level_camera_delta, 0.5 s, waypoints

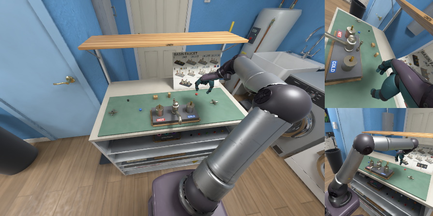R 264 428 576, -3 100 3, -88 -4 48, 51, tips 15 14 124, 24 80 125, 6 80 125, -10 40 65, -21 39 59. Base. Head -7 46. Camera 580, 0 72 70, 100 0 0

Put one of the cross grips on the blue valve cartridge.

R628585530497522497501t500500500i499500500m500500500r500500500l500500500 B500500500
